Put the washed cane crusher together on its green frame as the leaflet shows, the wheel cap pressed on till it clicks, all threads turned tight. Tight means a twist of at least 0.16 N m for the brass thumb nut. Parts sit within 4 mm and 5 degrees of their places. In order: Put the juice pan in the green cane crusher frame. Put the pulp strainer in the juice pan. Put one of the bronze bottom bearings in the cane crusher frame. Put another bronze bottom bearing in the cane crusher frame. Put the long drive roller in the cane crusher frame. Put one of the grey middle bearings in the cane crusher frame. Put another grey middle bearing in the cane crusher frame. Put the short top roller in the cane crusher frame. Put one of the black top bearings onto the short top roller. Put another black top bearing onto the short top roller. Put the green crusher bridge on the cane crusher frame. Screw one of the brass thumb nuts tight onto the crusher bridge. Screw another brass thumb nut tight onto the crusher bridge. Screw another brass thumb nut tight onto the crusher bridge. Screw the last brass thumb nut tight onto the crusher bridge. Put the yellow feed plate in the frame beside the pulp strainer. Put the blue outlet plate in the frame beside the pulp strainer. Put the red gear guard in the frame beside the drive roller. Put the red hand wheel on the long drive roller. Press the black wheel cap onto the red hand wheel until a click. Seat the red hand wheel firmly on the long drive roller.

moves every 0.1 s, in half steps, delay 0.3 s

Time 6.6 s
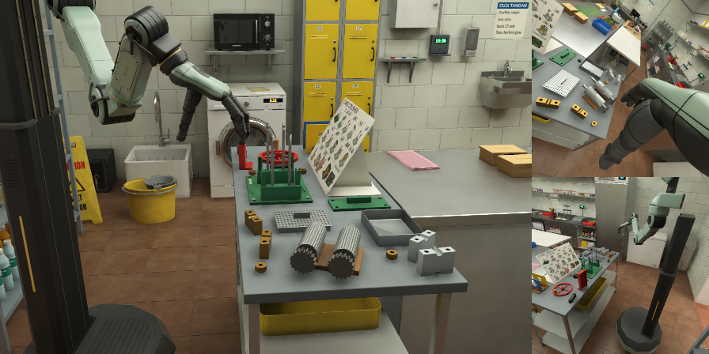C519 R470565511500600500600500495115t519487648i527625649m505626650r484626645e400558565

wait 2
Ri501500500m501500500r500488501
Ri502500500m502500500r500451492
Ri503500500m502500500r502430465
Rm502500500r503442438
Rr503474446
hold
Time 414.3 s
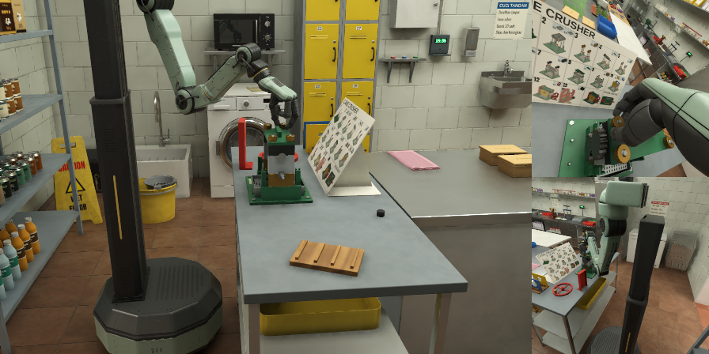C519 R515593659501600501590500456022t519534649i531576651m508576650r487549580e427582710

Rm499490495
Rt503526491i498486495m500489495r500500496
Rt503525492r500500497
R500500500r500500497
Rr500501497
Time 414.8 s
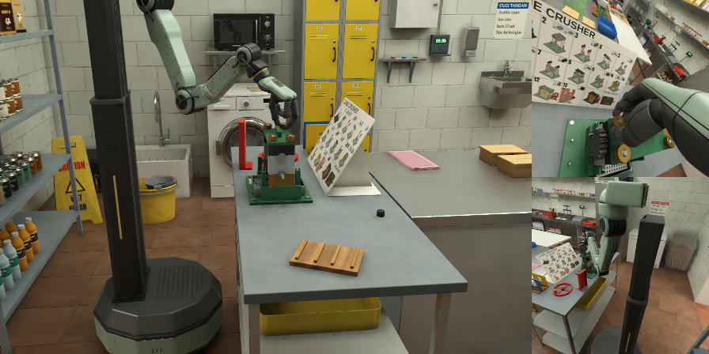C519 R515593659501600501590500456019t519536648i532574650m508574649r487549575e427582710

hold
R500500500500504502500r500501497
R500500500500514502500
R498500500500522500500r500501497
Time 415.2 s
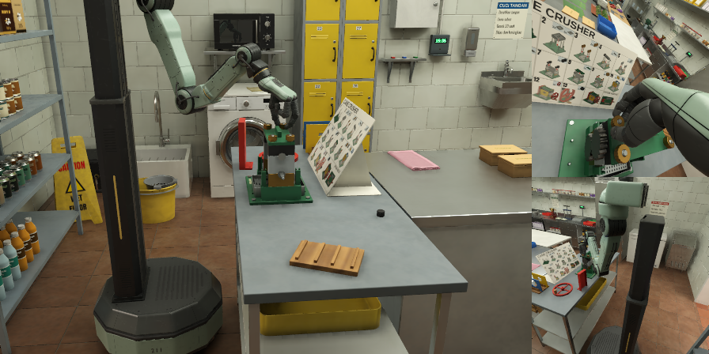C519 R515593659501600501590500456019t519536648i532574650m509574649r487550571e427582710

R498500500500526500500
R498500500500526500500t506528490i497486495m499488495r500501498
R498500500500526500500t508531489i496484495m498485494
R498500498498526500500t509534487i496483494m498484493
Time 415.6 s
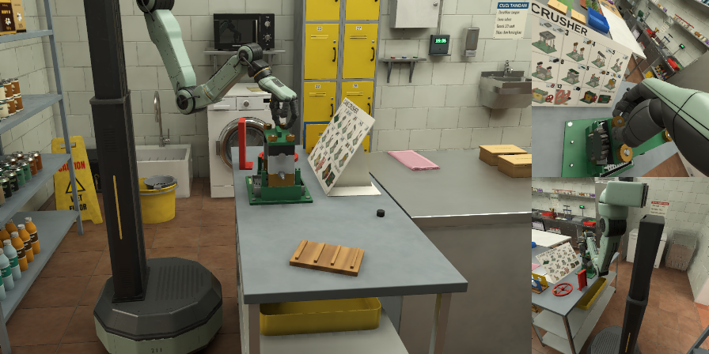C519 R515593659500600501583500444019t517536648i532573650m509575649r487551568e427582712

R498500498498528502500t511534487m499484493
R498500498500528502500i496483493
R499500496500528500500t514533487
R499500496500528500500
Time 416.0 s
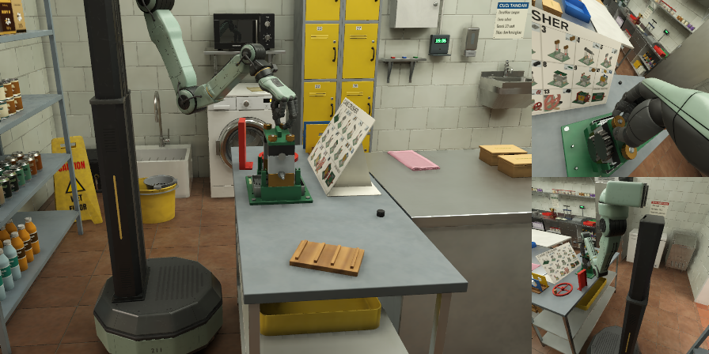C519 R515593659501600500572500431017t514538648i532573650m507575649r487551567e427583714

R497500495500528502500
R497500497500526502500t516534487
R498500498
hold
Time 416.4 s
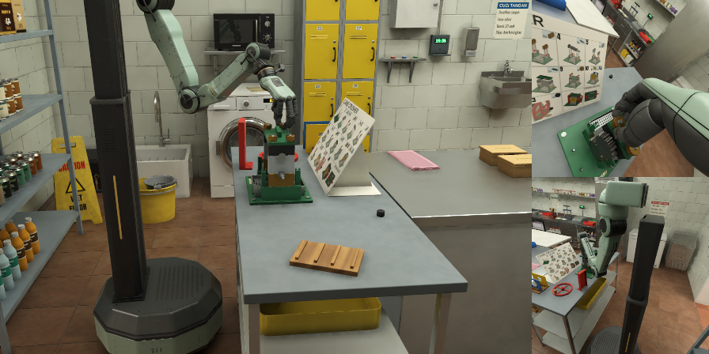C519 R515593659501600500557500418017t513537648i533572650m508575649r487551567e429582715

Rt516534486i495483494
hold
Rt511523492i497489496m499489495
R497498497t502506499i500497499m500497499
R497496497t499500500i501500500m500501500
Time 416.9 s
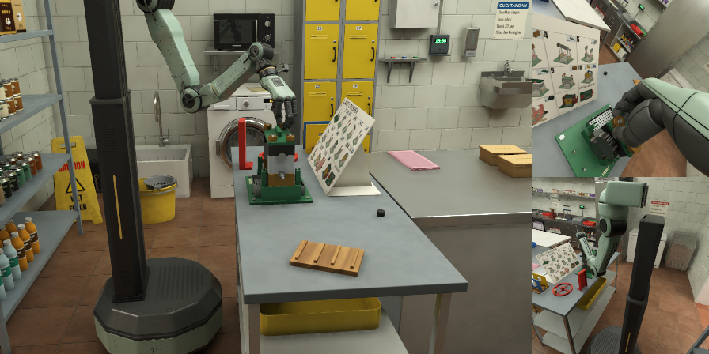C519 R515593659500600500550500414018t516537648i532572650m508575649r487551567e431582716

Rt499500500
R498494498500502500500t500500499i500501500m500501500
R498492498t500500499i500501499
R498486500t500497500i500503499m500504500
R500472500t502493500i499508499m500507500r500498505
